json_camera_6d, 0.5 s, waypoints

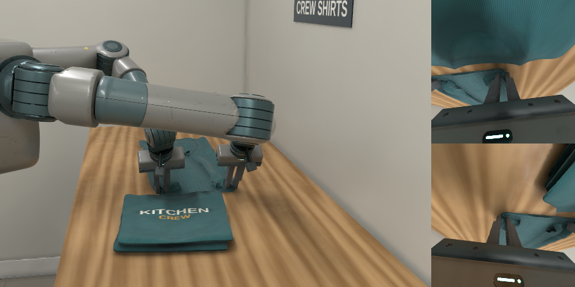R 49 126 1652, -14 65 75, -98 -1 -18, 14. L -163 136 1613, -6 64 76, -98 9 -16, 15. Base. Camera 564, 0 -97 -26
{"right": {"position": [0.049, 0.126, 1.652], "rotation": [0.107, 0.763, -0.638, -0.984, -0.010, -0.178], "gripper": 0.014}, "left": {"position": [-0.163, 0.136, 1.613], "rotation": [0.175, 0.761, -0.624, -0.982, 0.094, -0.161], "gripper": 0.015}, "base": [0.000, 0.000, 0.000]}

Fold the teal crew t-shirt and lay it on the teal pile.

{"right": {"position": [0.042, 0.130, 1.652], "rotation": [0.107, 0.761, -0.639, -0.984, -0.010, -0.176], "gripper": 0.006}, "left": {"position": [-0.156, 0.138, 1.616], "rotation": [0.171, 0.759, -0.629, -0.983, 0.092, -0.157], "gripper": 0.006}, "base": [0.000, 0.000, 0.000]}
